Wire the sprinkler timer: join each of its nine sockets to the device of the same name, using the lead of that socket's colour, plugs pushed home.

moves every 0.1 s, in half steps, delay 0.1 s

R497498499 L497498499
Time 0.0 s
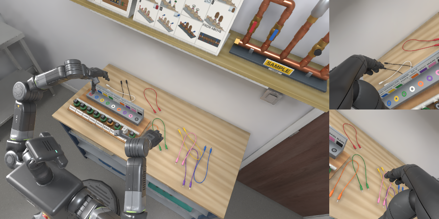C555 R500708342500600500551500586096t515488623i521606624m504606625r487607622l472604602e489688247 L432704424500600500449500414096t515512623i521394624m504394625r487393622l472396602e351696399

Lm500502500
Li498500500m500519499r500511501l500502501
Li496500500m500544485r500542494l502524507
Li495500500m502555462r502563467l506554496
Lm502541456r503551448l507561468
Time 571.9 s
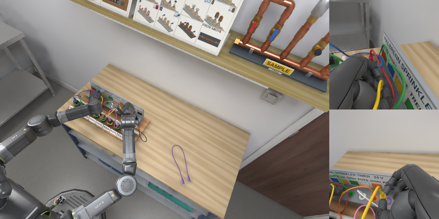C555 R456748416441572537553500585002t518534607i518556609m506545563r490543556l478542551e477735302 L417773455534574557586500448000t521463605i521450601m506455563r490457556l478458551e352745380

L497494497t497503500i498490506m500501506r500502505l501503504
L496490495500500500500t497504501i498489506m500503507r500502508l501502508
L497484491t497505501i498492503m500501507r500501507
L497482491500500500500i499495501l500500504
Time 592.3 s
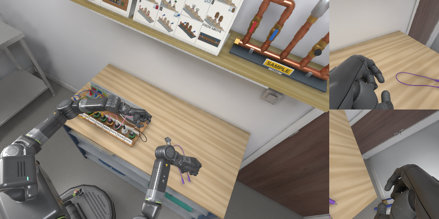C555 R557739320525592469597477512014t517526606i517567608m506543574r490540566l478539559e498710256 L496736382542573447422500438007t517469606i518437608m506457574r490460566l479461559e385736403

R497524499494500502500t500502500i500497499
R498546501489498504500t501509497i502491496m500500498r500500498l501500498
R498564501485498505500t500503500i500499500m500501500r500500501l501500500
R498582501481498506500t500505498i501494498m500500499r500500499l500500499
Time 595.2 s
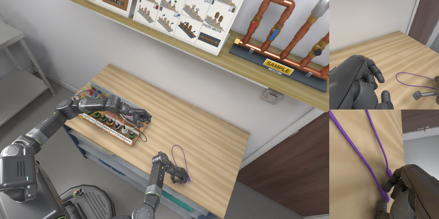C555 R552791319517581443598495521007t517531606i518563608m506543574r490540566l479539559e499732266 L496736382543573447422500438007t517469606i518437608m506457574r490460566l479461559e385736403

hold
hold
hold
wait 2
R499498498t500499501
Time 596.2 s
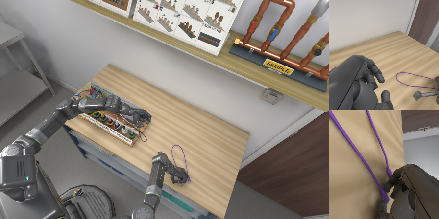C555 R552791319517581443598495521008t517531606i518563608m506543574r490540566l479539559e499732266 L496736382543573447422500438007t517469606i518437608m506457574r490460566l479461559e385736403

R500498500500506500500t500505500i500495500
R503498501500508500500i501495500
R501498502500506500500i501495500
Ri501495500
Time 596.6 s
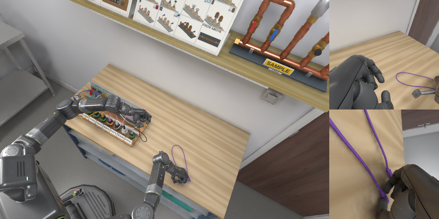C555 R552791319514581443598495518002t517535606i518560608m506543574r490540566l479539559e499732268 L496736382543573447422500438007t517469606i518437608m506457574r490460566l479461559e385736403

Rt500499499i500498499
Rt501503497i501494496m500500498r500500498l500500498
Rt502509494i502491493m500500497r500500497l501500497
Ri502492495m500500497
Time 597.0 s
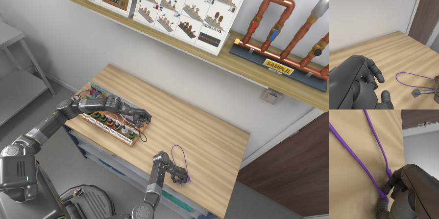C555 R552791319514581443598495517001t517534606i519557607m506543573r490540565l479539558e499732268 L496736382543573447422500438007t517469606i518437608m506457574r490460566l479461559e385736403

Rt500504498i500497499m500500497r500500497l501501497 Lt500504500i500497500
R498492501m500500497r500500497
R498482501t500503498m500500497l500500498
R498470501t501505498i501494498m500500497r500500497l500500498
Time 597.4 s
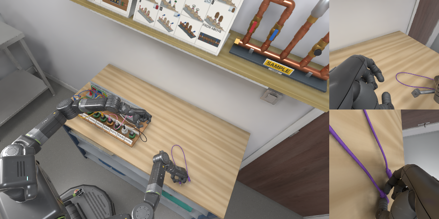C555 R552791319514581443598495517001t517534606i518558607m506544569r490540561l479540555e499732268 L496736382543573447422500438012t517472606i518434608m506457574r490460566l479461559e385736403

R496458501501498496500
R491442505499494492500m500500497r500501497l500501498e500468494
R488428508500492487500e499460492
R483416512503488484500
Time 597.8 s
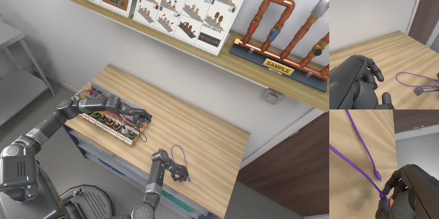C555 R552782320519580443598491520001t518534606i519557608m507544566r490541558l479540553e499728267 L496736382543573447422500438012t518473606i518434608m506457574r490460566l479461559e385736403

R480408515504484480500t500506497m500501498r500501498l500501499
R478404518507482477500
R478402518507480477500e498458480
R478404518510480478500r499502499e496456480
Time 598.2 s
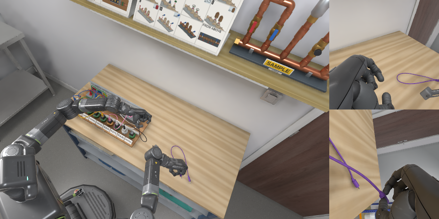C555 R549763324537578450592476530001t517534606i519557608m507545563r490542556l478541551e499720263 L496736382543573447422500438012t518473606i518434608m506457574r490460566l479461559e385736403

R477402518510480478500e494456477
R478402518511480477500e494462477
R478402518513478477500e494468477
R478402518516478478500e493466473
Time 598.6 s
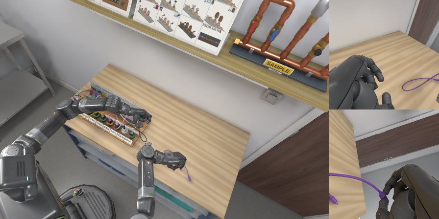C555 R545743328556574462581459541001t517534606i519557608m507545563r489543556l478541551e498711257 L496736382543573447422500438012t518473606i518434608m506457574r490460566l479461559e385736403

R478406518515476480500
R479398520517476480500
R478404518517476482500
R478402518520476483500e493478473
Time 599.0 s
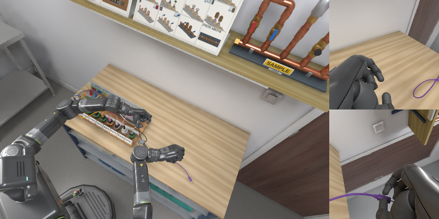C555 R542723333571567481567443548001t517534606i519557608m507545563r489543556l478541551e497704251 L496736382543573447422500438012t518473606i518434608m506457574r490460566l479461559e385736403

R478404518520474483500t501507497i501493496e492480471
R478402518522474484500t501509496i501492495e494484468
R478404518522474484500t502510495i502491494e496490474
R480406517523474486500e496492476
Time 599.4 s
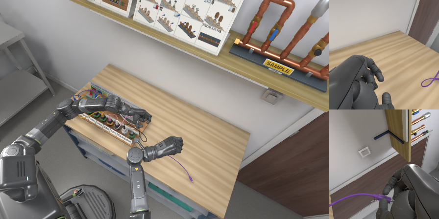C555 R538703338580560504550429549001t517534606i518557608m507545563r489543556l478541551e495700245 L496736382542573447422500438012t518473606i518434608m506457574r490460566l479461559e385736403

R484414516523472486500t501506497i501494497m500501499l500501499e498498475
R492422513523472488500e500504475
R496432512524472490500e503510476
R500440513525472492500i501495497e506518479
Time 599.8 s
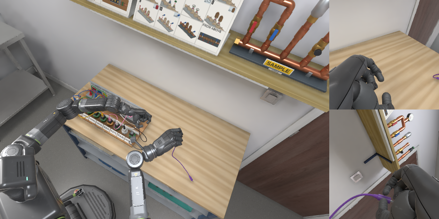C555 R536685342582549529534417545002t517534606i518557608m506546562r489543556l478542550e495699240 L496736382543573447422500438012t518473606i518434608m506457574r490460566l479461559e385736403

R504442511523472492500i501494497e504516482
R505438509521472493500t500503499i500496499l501499500e503512484
R503426509521474493500t499497503i499502503m500498506r501498505l501498504e501502496
R500440506516482497500t500501503i500499502m500498512r501497511l501497509
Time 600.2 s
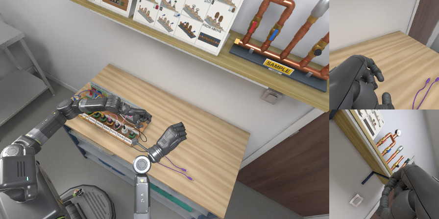C555 R537672345576539552521409537000t518539604i519552606m507545562r489543556l478542551e495702236 L496736382543573447422500438012t518473606i518434608m506457574r490460566l479461559e385736403

Rt500502502
R496492501502498499500t500504501
Rt500503498i501497498r500500501
Rm500500498r500500498l500500499
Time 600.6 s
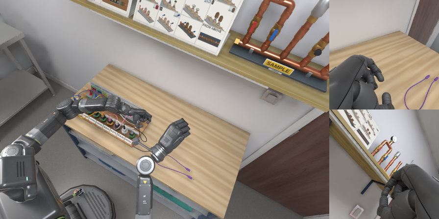C555 R537667346573536558518408533000t518540607i519552609m507543574r490540566l479539559e495701236 L496736382543573447422500438012t518473606i518434608m506457574r490460566l479461559e385736403

R496504499498502501500t500501498i500498498 L499496496t500499500i500501500
R496514501496504499500t500497500i499504500m500500499r500500499 L503496491t500493498i501506498m500500499r500500499l500500499
R495530504489506499500t500492500i499510500m500500502r500500501l500500501 L505496490500502500500t500498500i500502500m500499500r500500501l500501500
R494552506483510499500t500491501i498511500 Lt500495498i500505498m500500499r500500499l500500499
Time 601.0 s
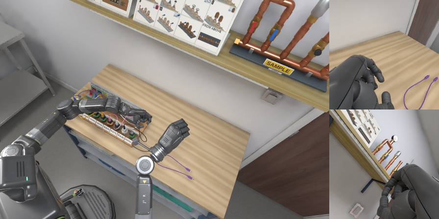C555 R537669346574537556519408535000t517539606i519554608m507543572r490540564l478539558e495702236 L497736381542573447422500438008t518469606i518437607m506457574r490460566l478461559e386736403

R493570511477514499500i499508500 Lt501488495i502511494m500500497r500500497l501500498
R492584513473516501500t500497500e501498516 Lt500501500i500501500m500500501r500499500l501500500
R492592513469518502500e501496521 Lt500504502i499496502r500500501
R491594511469518502500e501498529 L497498499r500500502l500500502
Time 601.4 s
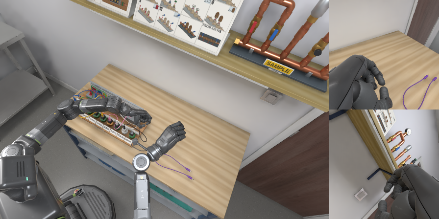C555 R536685348579545541523415548007t517531606i518563608m507543574r490540566l478539559e496702238 L497736381542573446421500438000t518464604i519442605m506457573r490460565l479461558e387736403

R494598513467516502500e502502533
R494596513468514504500e502502537 Li500499501
R494594513470514504500e502504537
R492596513470514504500e502506544
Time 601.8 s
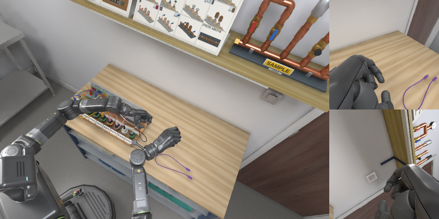C555 R536706350581554521531429563007t517531606i518564608m507543574r490540566l478539559e496702244 L497736381542573446421500438007t518469606i518437608m506456574r490460566l479461560e387736402

R494594513470512506500e502512546
R494592513469512508500e500510546
R493598511469510508500e499512549
R494594513471510508500
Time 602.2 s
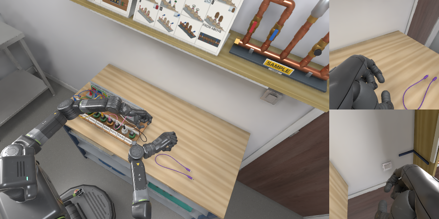C555 R535727352580560501540446574007t517531606i518564608m507543574r490540566l478539559e497704253 L497736381542573446421500438008t518469606i518437608m506456574r490460566l479461560e387736403

R494596513472510509500
R494594513472508509500
R494594513472506509500e495524550
R496596512472506511500e493528555
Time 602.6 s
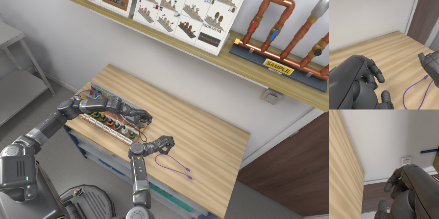C555 R534747354575564483548465580007t517531606i518564608m507543574r490540566l478539559e497709263 L497736381542573446421500438008t518469606i518437608m506456574r490460566l479461560e387736403

R495590510474506511500e492528551
R494578508478504511500
R496560506484502509500
R497542503489502506500
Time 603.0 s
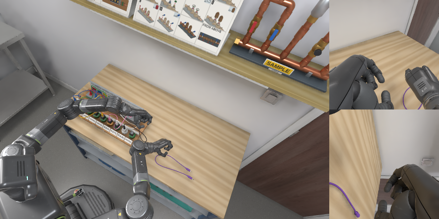C555 R533766356569565469553483583007t517531606i518564608m507543574r490540566l478539559e495714273 L497736381542573446421500438008t518469606i518437608m506456574r490460566l479461560e387736402

R497522503492500503500
R498508501496500501500
hold
R497496499
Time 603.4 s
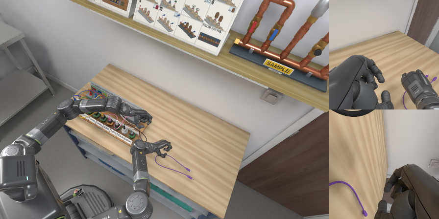C555 R533770356568565466554488583007t517531606i518564608m507543574r490540566l478539559e495717276 L497736381542573446421500438008t518469606i518437608m506456574r490460566l479461560e387736403

hold
B500499500
B503492500
B508479500
B513465501
B516454501
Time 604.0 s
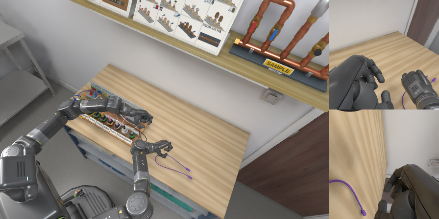C555 R535769355568565466554488583007t517531606i518564608m507543574r490540566l478539559e498717275 L499736380543573446421500438008t518469606i518437608m506456574r490460566l479461560e390736400

B519447501
B519447501
B518451501
B514462501
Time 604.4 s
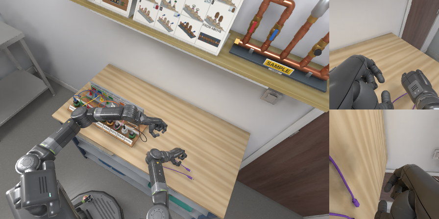C555 R557770343568565466554488583007t517531606i518564608m507543574r490540566l478539559e518718263 L521736367542573447422500438008t518469606i518437608m506456574r490460566l479461560e410736389

B509475500
B504489500
hold
hold
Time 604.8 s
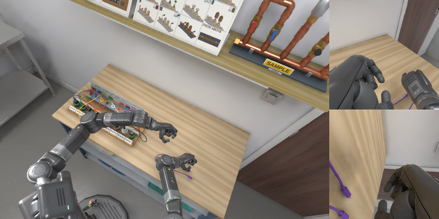C555 R568771337568566466553488584007t517531606i518564608m507543574r490540566l478539559e529717258 L532736361542573447422500438008t518469606i518437608m506456574r490460566l479461560e420736383

hold
hold
hold
hold
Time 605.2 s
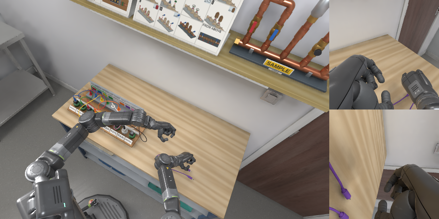C555 R566770338568565466553488584007t517531606i518564608m507543574r490540566l478539559e529717258 L530736362542573446422500438008t518469606i518437608m506456574r490460566l479461560e420736383

hold
hold
hold
hold
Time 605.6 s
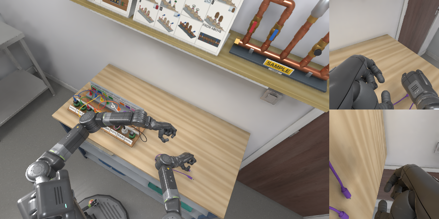C555 R567770338568565466553488584007t517531606i518564608m507543574r490540566l478539559e529717258 L531736362542573446422500438008t518469606i518437608m506456574r490460566l479461560e420736383

R499518498495500504500
R497540499491500505500
R498554501491502505500
R498554501495502504500
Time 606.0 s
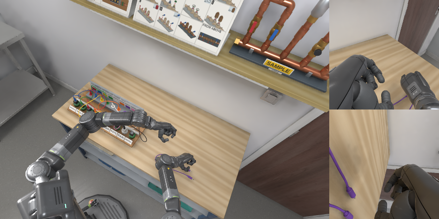C555 R567774337566566464554492584007t517531606i518564608m507543574r490540566l478539559e529719259 L531736362542573447422500438008t518469606i518437608m506456574r490460566l479461560e420736383

R497546499
R497532499
hold
R499504498
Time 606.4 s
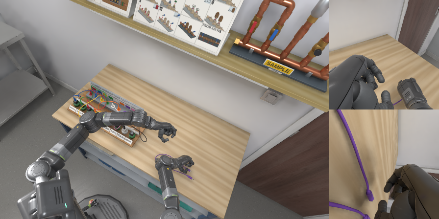C555 R566784338565566462555495584007t517531606i518564608m507543574r490540566l478539559e529725261 L531736362542573446422500438008t518469606i518437608m506456574r490460566l479461560e420736383

R499498498
hold
hold
R499502496e499498503
R497508497499498498500e499500503
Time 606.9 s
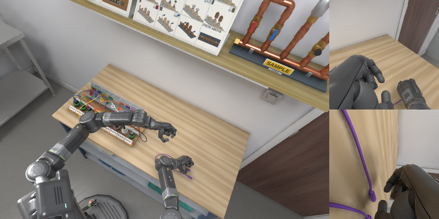C555 R567785338565566462555495584007t517531606i518564608m507543574r490540566l478539559e529726261 L531736362542573446422500438008t518469606i518437608m506456574r490460566l479461560e420736383

R497514497e499504503
R497518497
R499518496
R497516499
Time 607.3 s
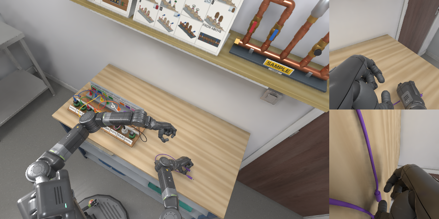C555 R566788337566565462554495584007t517531606i518564608m507543574r490540566l478539559e529726262 L531736362542573447422500438008t518469606i518437608m506456574r490460566l479461560e420736383

R498510501
R497506499
R499502498
hold
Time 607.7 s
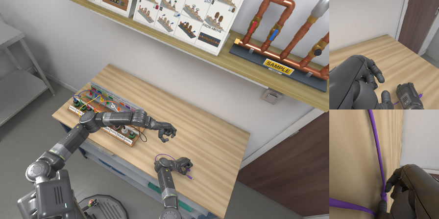C555 R566791337566565462554494584007t517531606i518564608m507543574r490540566l478539559e528728262 L531736362542573446422500438008t518469606i518437608m506456574r490460566l479461560e420736383

hold
hold
Rt500499501
hold
hold
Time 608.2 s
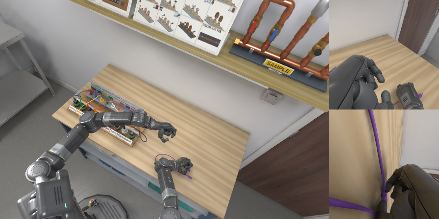C555 R566791337566565462554495584008t517531606i518564608m507543574r490540566l478539559e528728262 L531736362542573446422500438008t518469606i518437608m506456574r490460566l479461560e420736383

hold
R501500497
Rt500505500i500495500
R499500496
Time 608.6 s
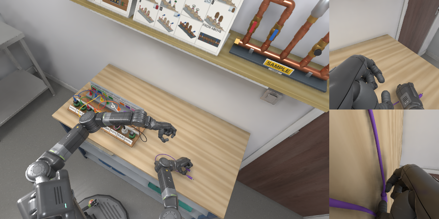C555 R566791337566565462554495584008t517531606i518563608m507543574r490540566l478539559e528728262 L531736362542573446422500438008t518469606i518437608m506456574r490460566l479461560e420736383

Ri501495500
R497498499t501502500i500495500
Rt501499500i500499500
Rt502502498i501495498m500500499l501500499
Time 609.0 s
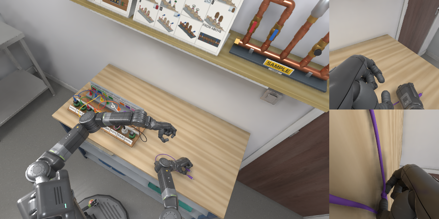C555 R566791337566565462554495584001t516535607i518558608m507543574r490540566l478539559e528728262 L531736362542573446422500438008t518469606i518437608m506456574r490460566l479461560e420736383

Rt502508495i502490494m500500497r500500497l501500497
Rt502512494i502487493
Rm500500497
Rt502512494m500500497r500500497l501500498 Lt500502500i500498500
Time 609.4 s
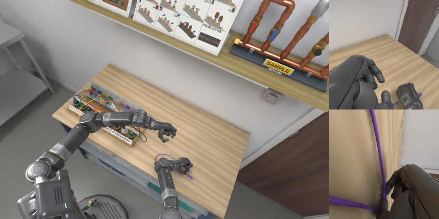C555 R566791337566565462554495584001t517535606i518557608m507543571r491540563l479539557e528728262 L531736362542573446422500438008t518469606i518437608m506456574r490460566l479461560e420736383

R499494498m500500497l501501498 Lt499504500i499496500
R499490498501500502500t502513494i503487493m500500497r499500497l500501498 Li499497500
R499478498t502512494i503488493m500500497r499500497l500500498
R497464499t501508496i502492495m500500497l500500498
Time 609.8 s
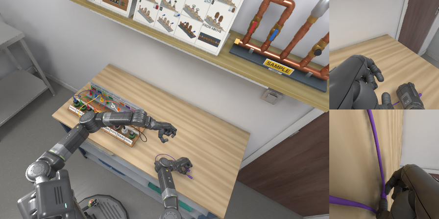C555 R566790337565566462554495584001t517534606i518557608m507544568r490540560l479540554e529728262 L531736362542573446422500438013t517473606i517434608m506456574r490460566l479461560e420736383

R497448499503500497500t501506497i501494497m500500497r500501497l500501498
R499434496509498495500m500500497l500501498
R502420493514498491500m500501498e506460473
R503410491518496490500r500501499l500501499e506456468
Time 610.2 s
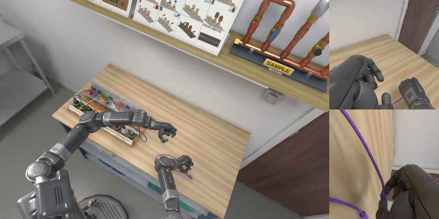C555 R566779337567566466553490584001t517534606i518557608m507544564r490541557l478541552e529723259 L531736362542573446422500438013t517473606i517434608m506456574r490460566l479461560e420736383

R503402489522494489500e508458460
R503396489523492488500e509462451
R504394488525492487500m500501499r500502499e506462449
R504396488526492489500
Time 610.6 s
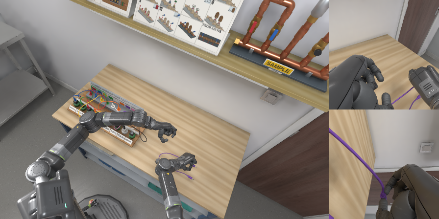C555 R567759336574564479547473584001t517534606i518557608m507545563r490542556l478542551e531714250 L531736362542573446422500438013t517473606i517434608m506456574r490460566l479461560e420736383

R504396488527492491500
R503396489527490491500
R502396487528488491500e501478447
R503398489527488491500e500480454
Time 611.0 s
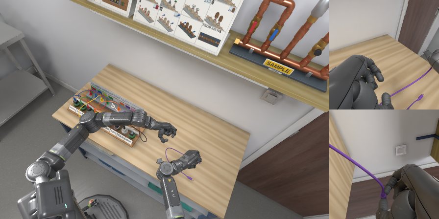C555 R569738334579561496539454579002t517534606i518557608m507545562r490543556l478542551e532709239 L531736362542573446422500438013t517473606i517434608m506456574r490460566l479461560e420736383

R504396488527488493500e498480454
R504396488528486495500e498486454
R503398489530486494500e498492456
R503398489530486496500e498496463
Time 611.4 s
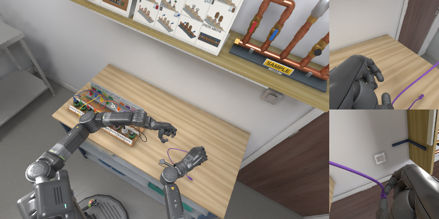C555 R570716332581556516530437572002t517534606i518557608m507545562r490543556l478542551e531704229 L531736362542573447422500438013t517473606i517434608m506456574r490460566l479461560e420736383

R503396489528484497500e497494465
R504400488528484497500e498498469
R502404493528482497500e499500477
R501412497529482499500e500504481
